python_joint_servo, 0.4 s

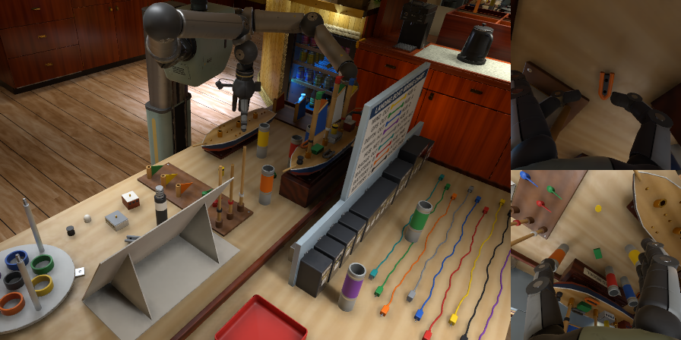R joints 136 49 -117 137 -75 27 52, 377 -219 1085, 0 0 -100, -54 84 0, 126, tips 0 -75 145, 23 74 147, 0 74 147, -23 74 147. L joints 99 22 -128 67 -65 18 -113, 636 259 872, -3 9 -100, 35 -93 -9, 40, tips 0 30 129, 23 -101 131, 0 -28 131, -23 -101 131. Torso joints 753. Base. Camera 933 -1329 1726, -33 75 -57, 89 45 7
right.servo_j([2.376, 0.857, -2.034, 2.395, -1.316, 0.465, 0.901])
right.gripper.move(0.126)
right.move_thumb(0.000, -0.075, 0.145)
right.move_index(0.023, 0.074, 0.147)
right.move_middle(0.000, 0.074, 0.147)
right.move_ring(-0.023, 0.074, 0.147)
left.servo_j([1.722, 0.381, -2.239, 1.164, -1.134, 0.319, -1.975])
left.gripper.move(0.040)
left.move_thumb(0.000, 0.030, 0.129)
left.move_index(0.023, -0.101, 0.131)
left.move_middle(0.000, -0.028, 0.131)
left.move_ring(-0.023, -0.101, 0.131)
torso.move(0.753)
base.move(0.000, 0.000, 0.000)

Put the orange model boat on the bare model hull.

right.servo_j([2.376, 0.856, -2.034, 2.394, -1.315, 0.465, 0.901])
left.servo_j([1.668, 0.348, -2.230, 1.138, -1.111, 0.296, -1.935])
left.gripper.move(0.041)
left.move_index(0.023, -0.103, 0.129)
left.move_middle(0.000, -0.028, 0.130)
left.move_ring(-0.023, -0.103, 0.129)
